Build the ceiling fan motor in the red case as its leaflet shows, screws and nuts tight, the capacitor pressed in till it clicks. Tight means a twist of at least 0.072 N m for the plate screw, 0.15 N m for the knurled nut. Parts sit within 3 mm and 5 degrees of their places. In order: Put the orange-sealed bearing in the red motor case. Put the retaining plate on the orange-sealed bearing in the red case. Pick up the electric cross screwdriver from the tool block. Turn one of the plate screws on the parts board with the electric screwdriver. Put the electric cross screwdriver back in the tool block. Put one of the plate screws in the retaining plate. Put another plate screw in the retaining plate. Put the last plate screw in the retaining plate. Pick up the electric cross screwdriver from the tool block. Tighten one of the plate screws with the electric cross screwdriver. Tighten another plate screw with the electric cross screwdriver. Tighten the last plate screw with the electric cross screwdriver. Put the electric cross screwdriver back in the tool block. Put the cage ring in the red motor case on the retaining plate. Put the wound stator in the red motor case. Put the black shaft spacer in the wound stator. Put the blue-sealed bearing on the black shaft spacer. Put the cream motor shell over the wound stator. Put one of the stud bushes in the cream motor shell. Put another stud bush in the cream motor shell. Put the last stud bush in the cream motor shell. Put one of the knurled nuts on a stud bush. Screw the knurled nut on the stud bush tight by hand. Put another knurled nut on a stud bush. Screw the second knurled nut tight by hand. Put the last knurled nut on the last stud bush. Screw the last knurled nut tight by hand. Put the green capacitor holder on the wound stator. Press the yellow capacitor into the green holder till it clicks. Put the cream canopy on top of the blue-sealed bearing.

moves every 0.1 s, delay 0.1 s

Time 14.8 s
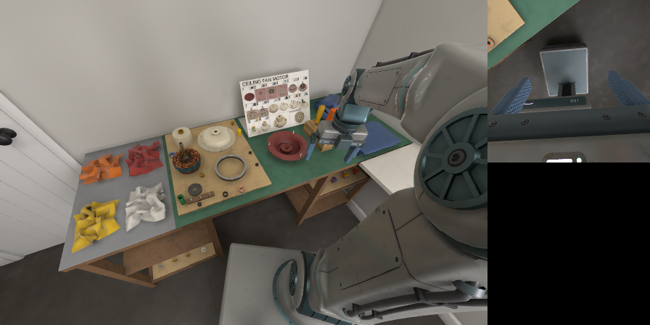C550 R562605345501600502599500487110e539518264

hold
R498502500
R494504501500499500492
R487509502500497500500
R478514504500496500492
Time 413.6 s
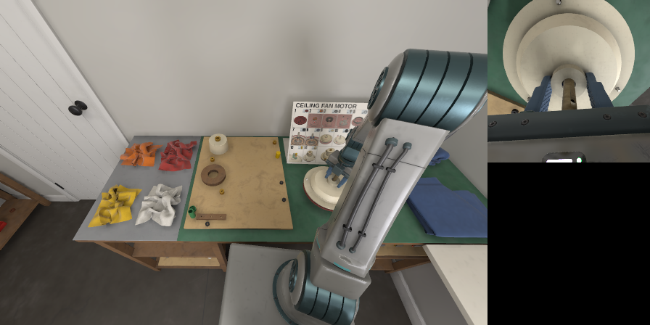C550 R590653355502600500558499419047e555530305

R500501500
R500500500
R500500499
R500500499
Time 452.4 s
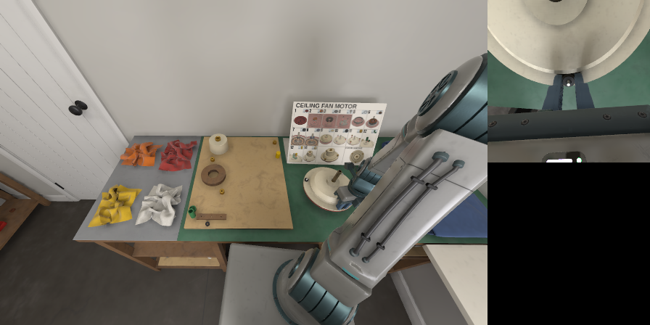C550 R593663331500600502599500515016e567528295

R499502500500503500500
R499502500500503500500
R500501500500500500500
R499501500500497500500
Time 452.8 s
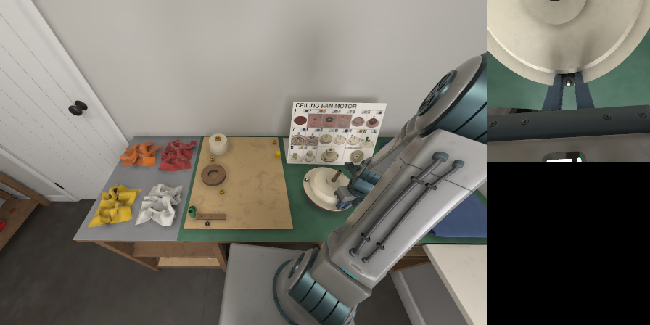C550 R592663331500600502599499513016e566528296

R499502501500497500500
R500502501500499500500
R500501500500503500500
R500501501
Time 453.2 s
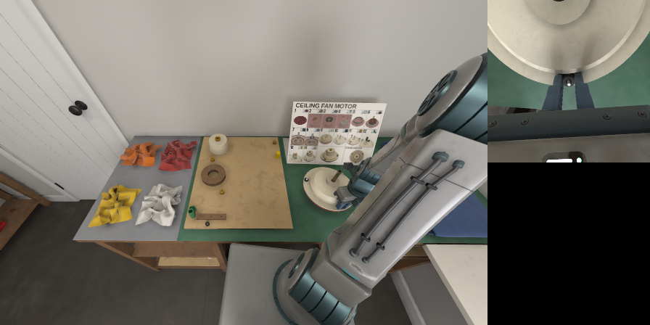C550 R592663331500600502599499516016e566528296

R501502501500501500500
R501502501500498500500
R502501500500497500500
hold
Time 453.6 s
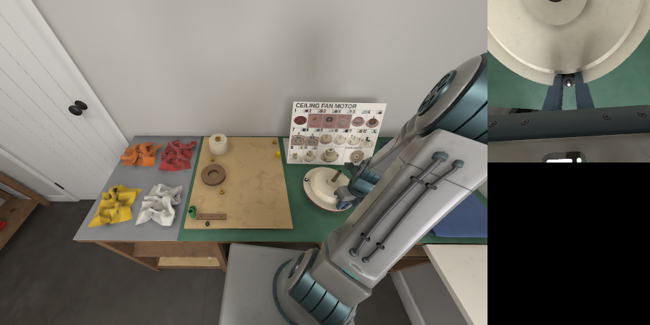C550 R592663332500600502599499514016e566528296

R501502500500502500500
R501502500500504500500
R500501499500502500500
R500501499500498500500
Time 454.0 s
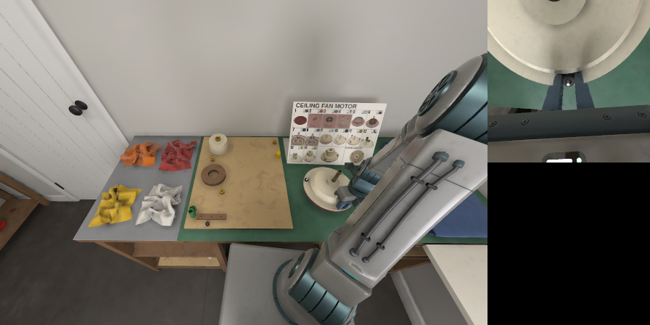C550 R593663331500600502599500513016e567529296

R500502499500496500500
R499502500
R498502500500501500500
R498501500500504500500
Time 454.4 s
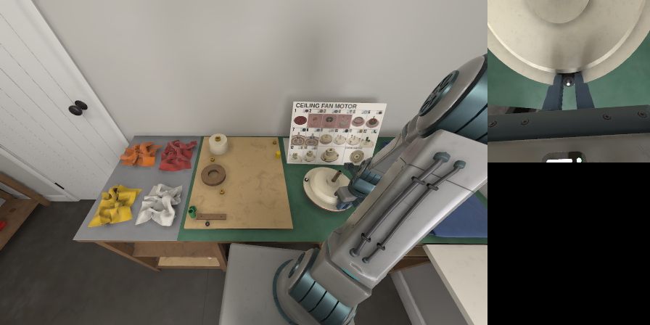C550 R593663331500600502599499516016e567528295

hold
R499502501500499500500
R499502502500496500500
hold
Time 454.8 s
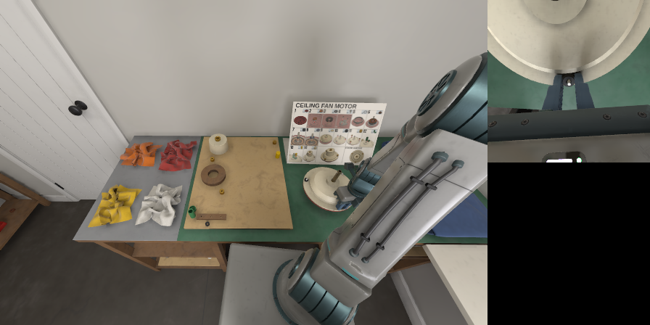C550 R592663331501600502599499514016e566528296

R500501502500500500500
R501501503500503500500
R501501502500503500500
R501502502501500500500
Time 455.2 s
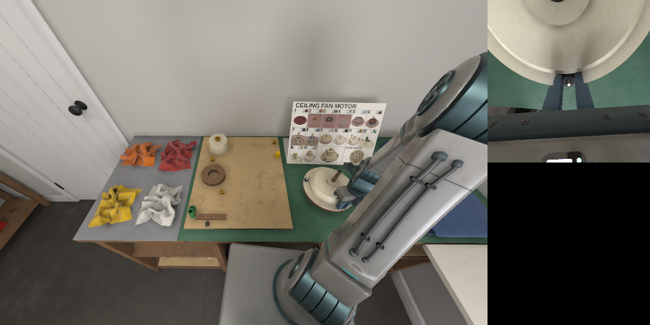C550 R592663332501600501599499514016e566528296

R502502502501497500500
R503501502500497500500
R502501501500499500500
R502501501501503500500
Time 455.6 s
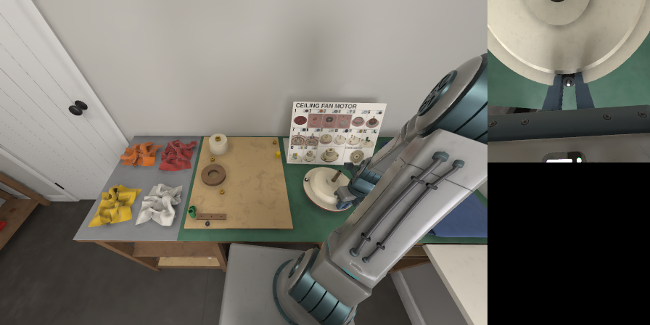C550 R593663332500600501599500516016e567529296

R502501500501504499500
R502502500500501499500
R501502500500498500500
R501501500500496500500
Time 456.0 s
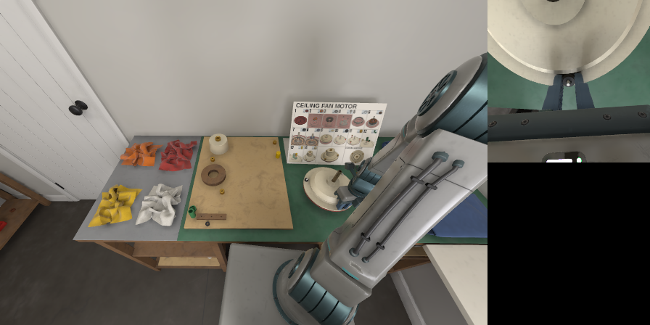C550 R593663331500600502599499513016e567529296

R500501500500498500500
R500501500500502500500
R500502500500504500500
hold
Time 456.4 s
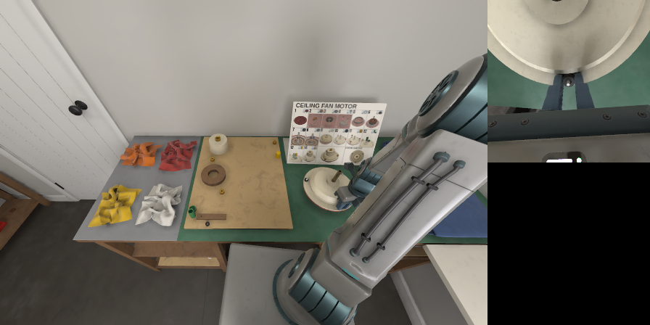C550 R593663331500600502599500515016e567528295

R499501500500499500500
R500501500500496500500
R500502500
R499502500500501500500
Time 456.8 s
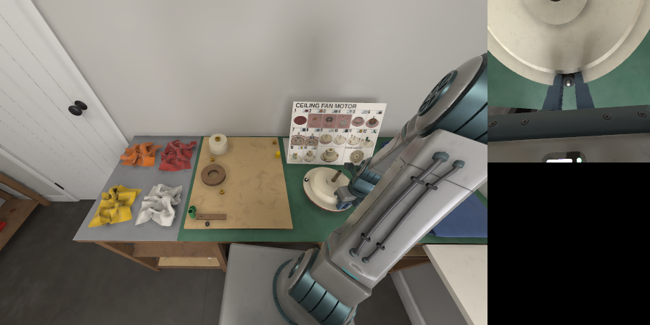C550 R592663331500600502599500516016e566528295

R500501500500504500500
hold
R500502501500499500500
R500502500500497500500
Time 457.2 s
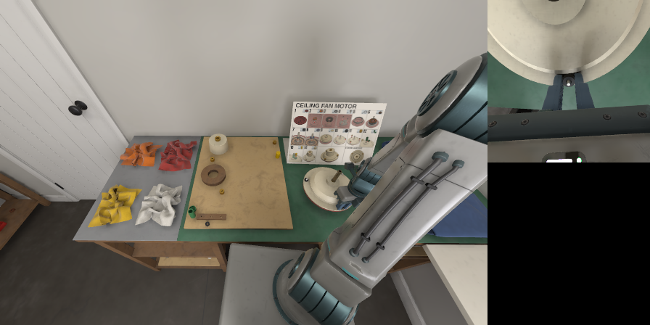C550 R592663331500600502599500513016e566528295

R500501500500497500500
R500501500500500500500
R501502500500503500500
R500502500500503500500
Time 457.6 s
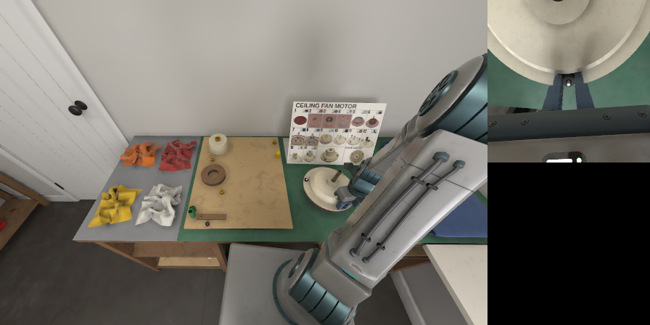C550 R592663331500600502599500516016e566528295

R500501499500500500500
R500501499500497500500
R499502500500497500500
hold
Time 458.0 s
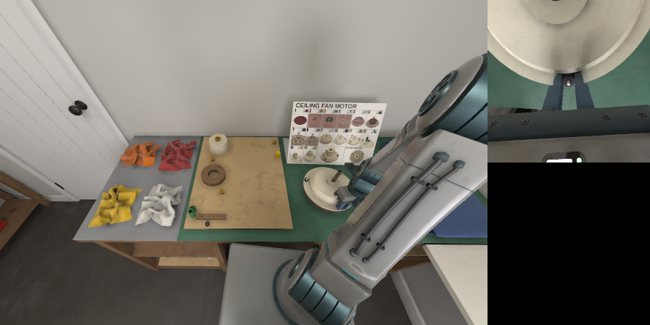C550 R592663331500600502599500515016e566528295

R499501500500502500500
R499501500500504500500
R499502501500502500500
R500502502500498500500
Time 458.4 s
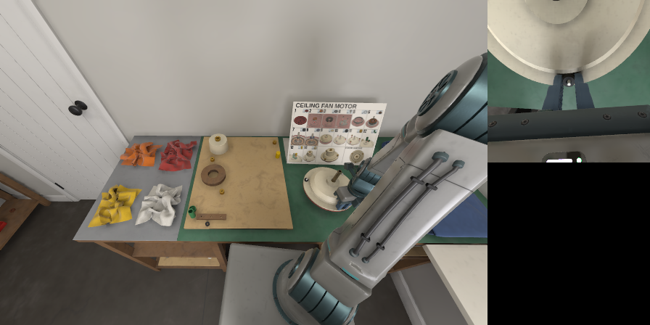C550 R592663331500600502599499513016e566528295

R500501501500496500500
R500501501
R501501502500501500500
R501502501500504500500
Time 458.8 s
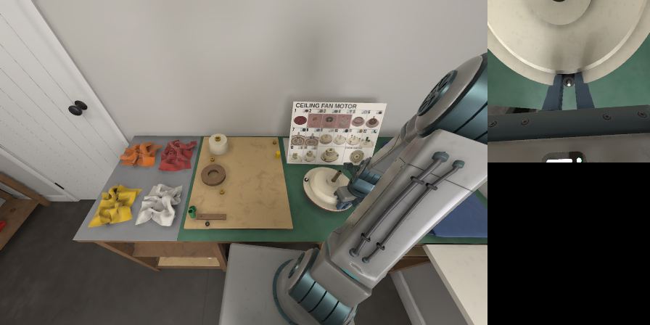C550 R592663331500600502599499516016e566528295

hold
hold
R501501501
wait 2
R501501501500499500514
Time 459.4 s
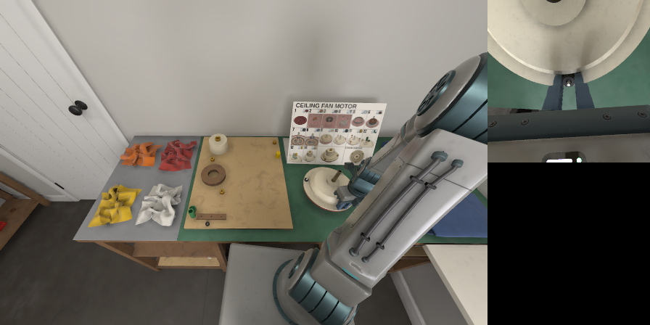C550 R592663332500600501599499513016e566529296

R501501501500499500510
hold
hold
hold
hold
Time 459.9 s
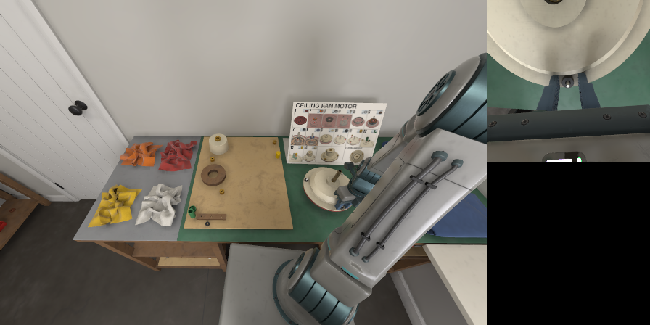C550 R593663332500600501599499514026e567529296

R500496500
R499489500500499500500
R498478501
R495471501
R481476503
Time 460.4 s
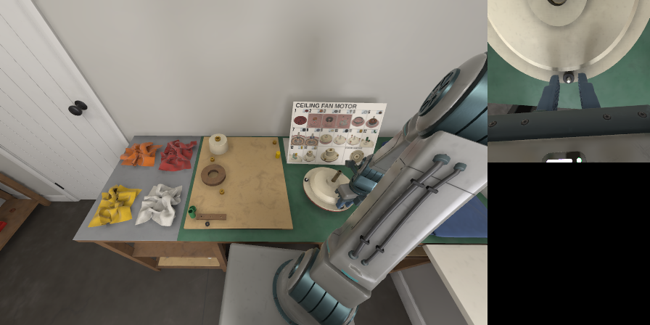C550 R592658332500600501599499515026e564527293

R465486505
R455494507
R452498507
R453500506500501500500
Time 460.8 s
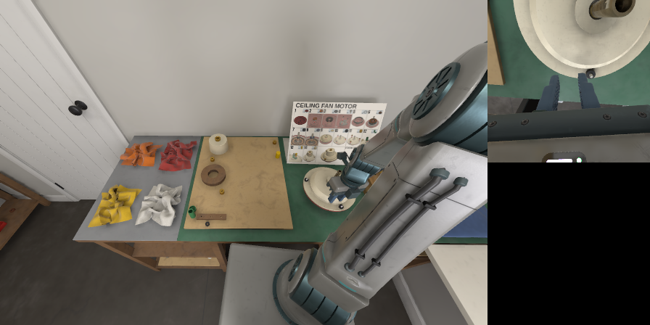C550 R580651334501600501599499515026e554522287

R454500506
R455500506500502501500
R456500507501502501504
R455501507500502500500
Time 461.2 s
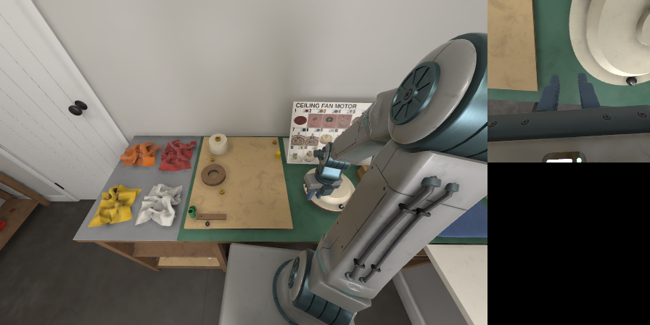C550 R560651336501600501599499513026e547521286

R454501506500502500497
R453500507500502501500
R454499507500502501500
R455499507500502501500
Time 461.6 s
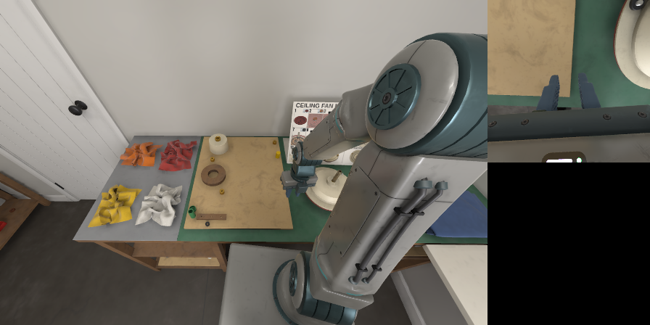C550 R540651339501600502600499510026e541521287

R455500507500502500500
R455502503500502500500
R454503497500502501505
R455502491500502501500
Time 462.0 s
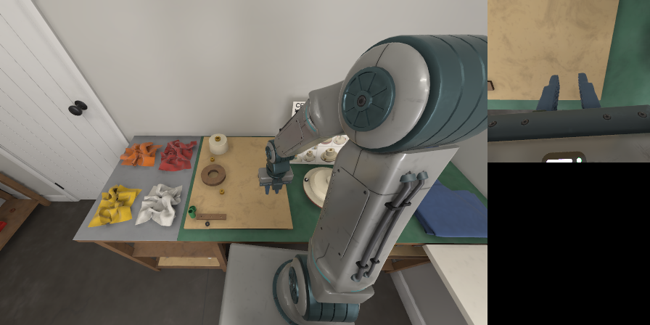C550 R521651342501600501600499507026e536522291

R456501486500502500500
R456502484500502500497
R455503483500503501500
R456504482
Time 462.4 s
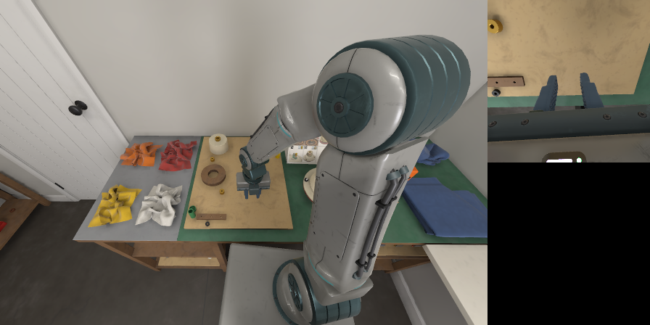C550 R502652337501600502600499503030e529523292

R456503482500502500500
R457503482500502500500
R457504481500502501500
R457503480500502501500
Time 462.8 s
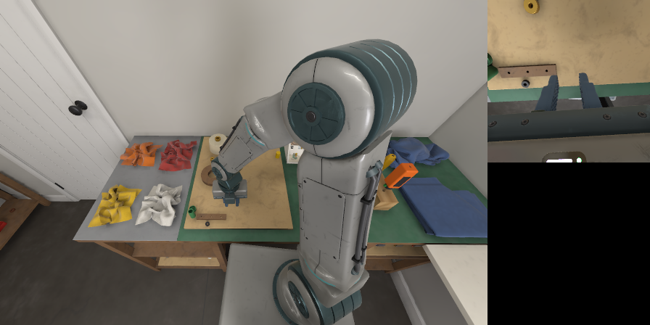C550 R483654329501600502600499500028e521524292

R457503481500502500504
R462512484500502500500
R470523488
R484530494500500501497
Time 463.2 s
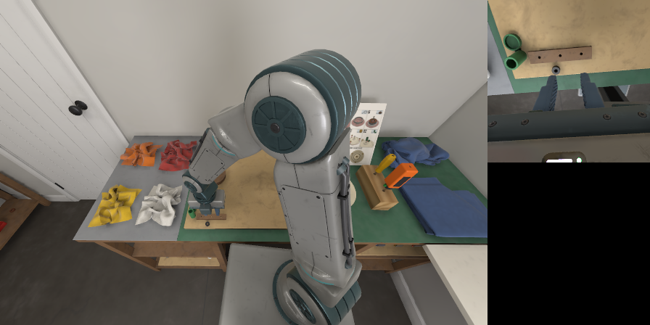C550 R466656321501600502600499497032e511527294

R496531497
R501524499
R501516499
hold
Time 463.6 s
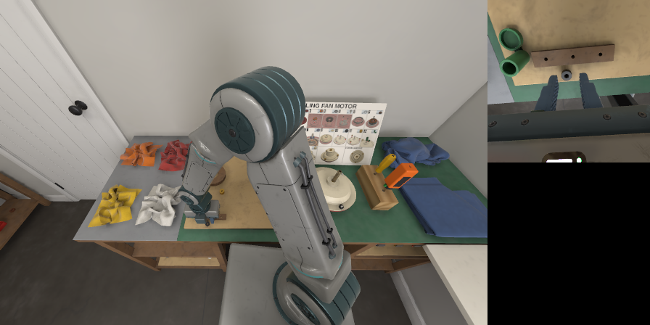C550 R462668319501600502600499497029e501534299

R501502500
hold
hold
R498502500500500500497
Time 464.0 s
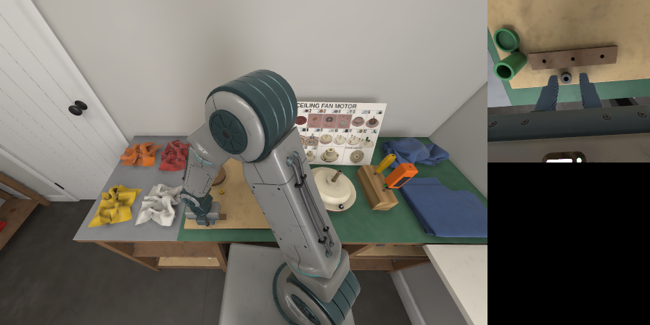C550 R462670319500600502600500497029e499535300

R497505499500500500495
R498507499
R499507499
R499504500
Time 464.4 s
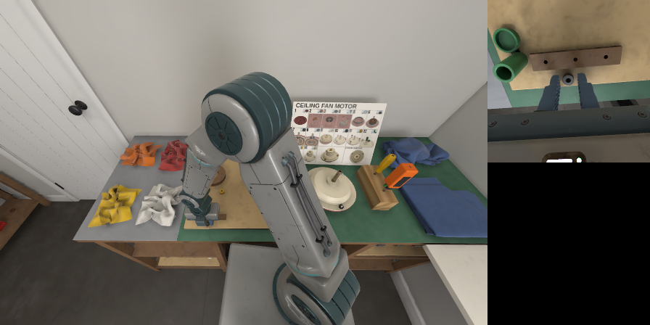C550 R461672319501600502600499497024e498536301

hold
R500500500
hold
R500500500500500500496
hold
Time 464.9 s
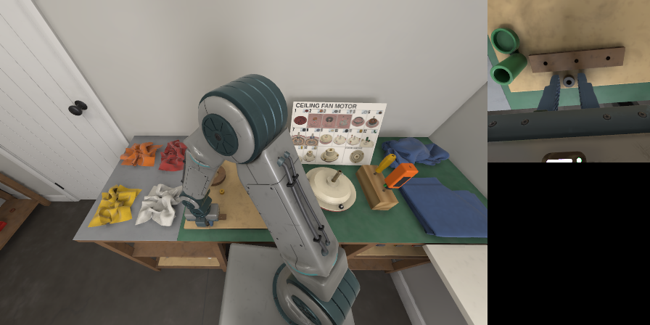C550 R461673319501600502600500497024e497537301

R500500500500500500496
R500500500500500500496
R500500500500500500496
R500500500500500500496
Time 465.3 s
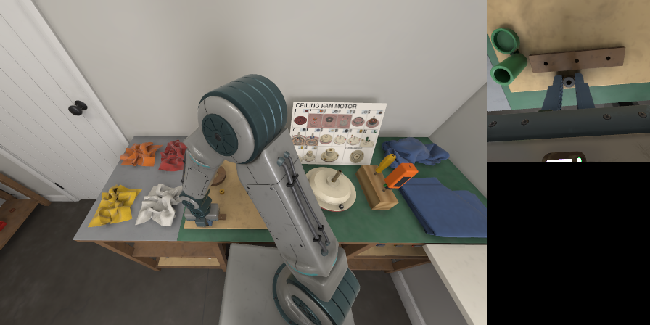C550 R461673319501600502600499497017e497537301

hold
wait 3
R500495500
R500489500
R500478500
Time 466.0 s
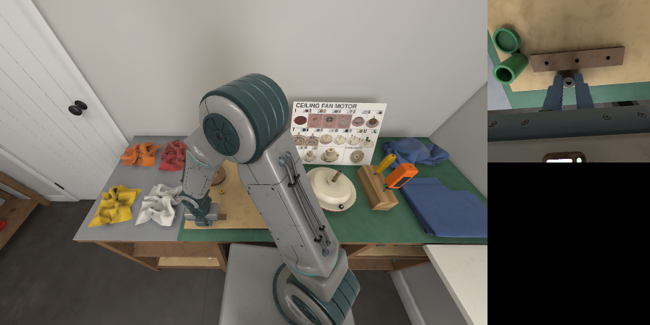C550 R461672319501600502600499497016e497536301

R501468501
R509462505500501500500
R518464509500503500500
R529475514500506500500
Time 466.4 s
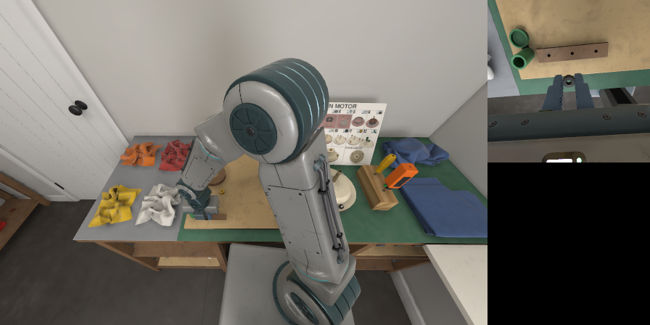C550 R463659321500600502600500496016e506530296

R537488518499509500500
R542495522499511499500
R544496524500511499500
R544496525501511500500
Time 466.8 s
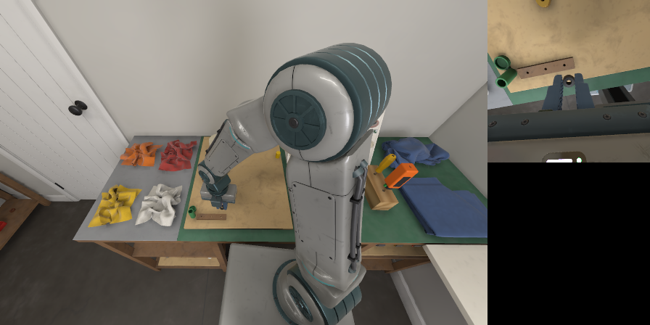C550 R479653329501600501598499482016e517525292

R544497525500511500500
R543499524500510500500
R542500522500510499500
R542500521500511499500
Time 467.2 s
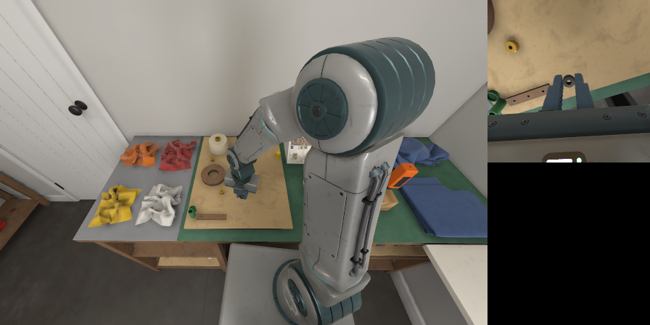C550 R498652339500600501595500467016e525524293

R543499522500511500500
R543498523501511500500
R542497523501511499500
R542497522500511499500
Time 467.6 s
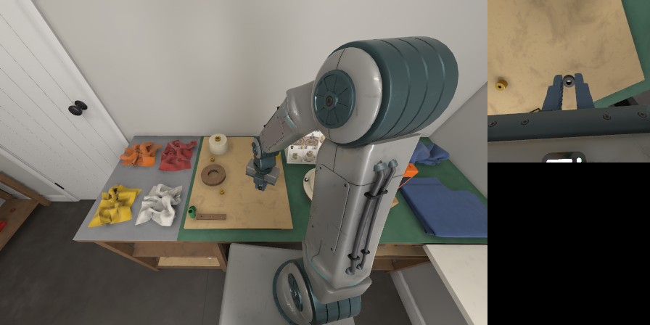C550 R516652348501600501588500452016e531524295

R543497523500511500500
R543498523500511500500
R542499523500510500500
R540499524500510499500e516506514
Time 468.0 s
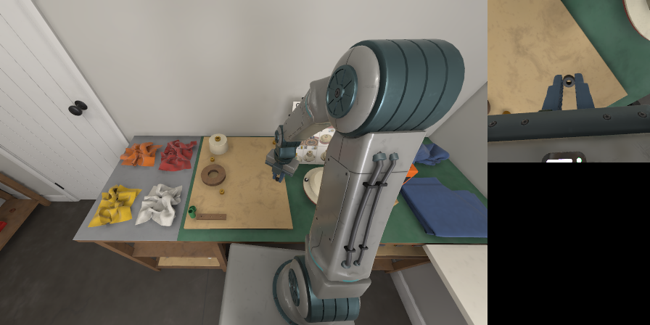C550 R534651358501600501579500439016e536525299

R539497525500511499500
R542497525500511500500
R545497525501511500500
R546497523501509500500
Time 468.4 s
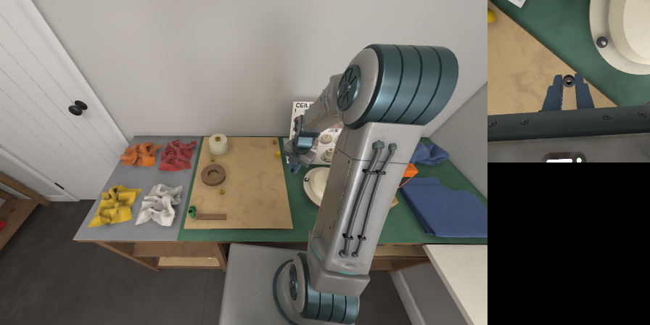C550 R552650368501600500569499427016e543528305

R544496522500507500500
R543497522
R543498521
R546499513
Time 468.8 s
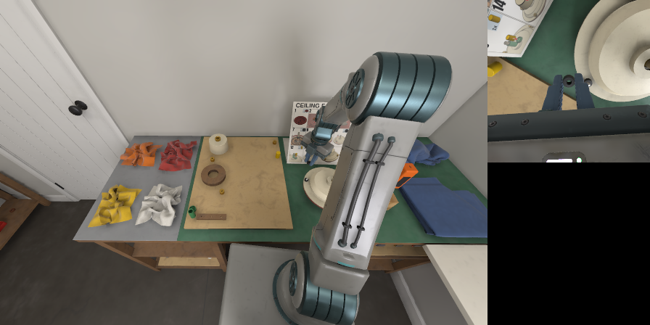C550 R571648378501600500562499422016e550533312

R548500504
R549500495
R548500488
R546503482
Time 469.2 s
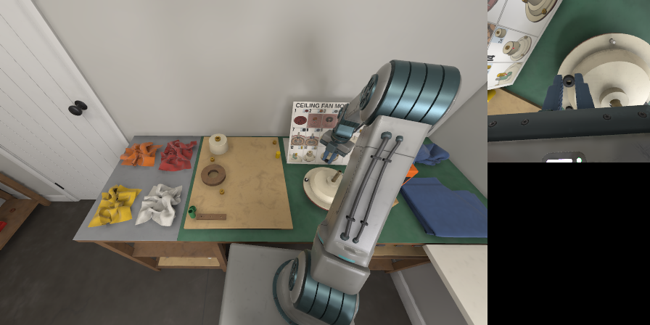C550 R591648379501600500562499422016e559537315

R543508481
R534517486
R522523491
R511522496
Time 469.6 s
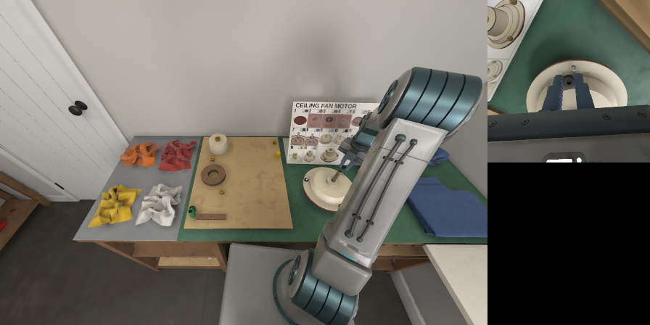C550 R608653372501600500562500422016e568539314

R503515499
R500507500
hold
hold
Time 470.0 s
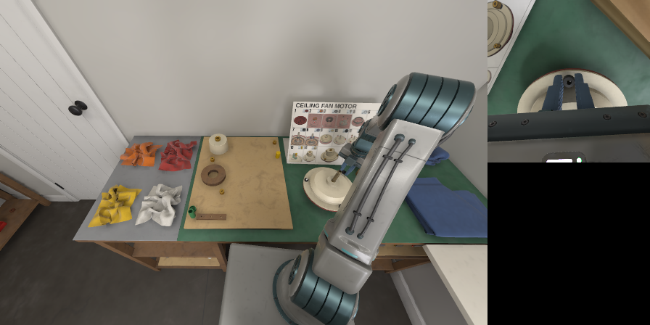C550 R609659371502600500562499422016e571542316

hold
R498499499
R497498498
R498498499
hold
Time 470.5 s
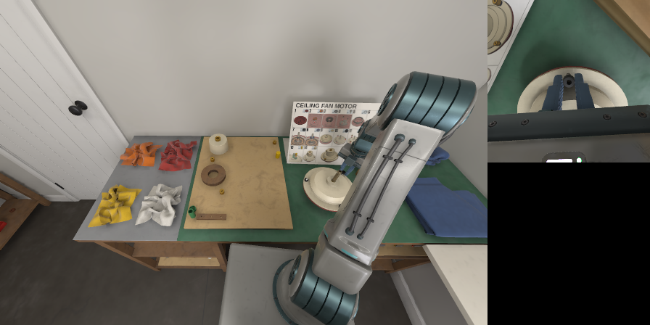C550 R609658371502600500562499422016e570542316

R500500500
hold
R499500500
R499501501
hold
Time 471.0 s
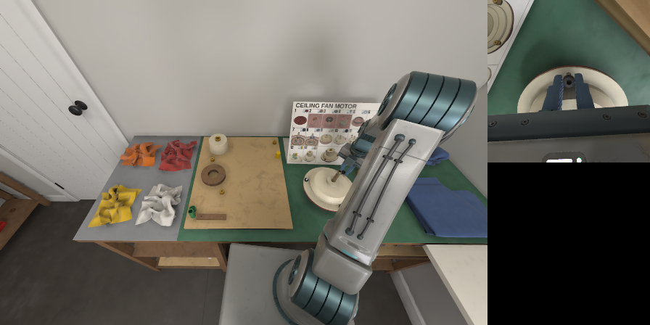C550 R608658371502600500562499422016e570542316

R500502500
R500502500
R500503500
R500503500
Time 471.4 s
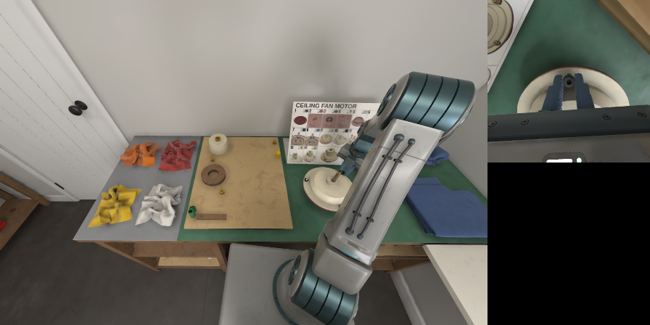C550 R608659371502600500562499422016e570542316

R500504500
R500504499
R500504499
R500503499
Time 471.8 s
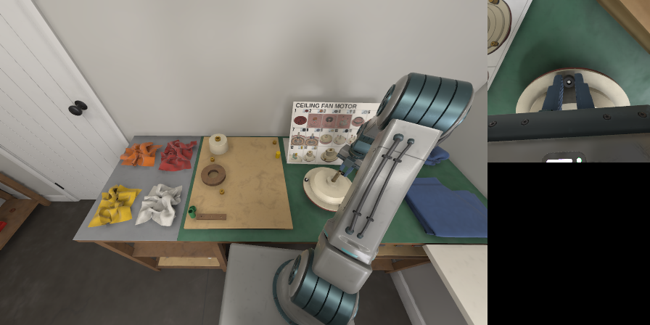C550 R608661371502600501562499422016e571543317

R500503500
hold
R500502500
hold
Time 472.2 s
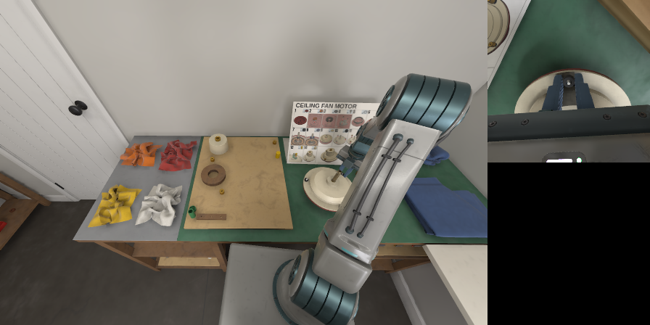C550 R608662371502600500562499422016e571543317

R500501500
R500502500
hold
hold
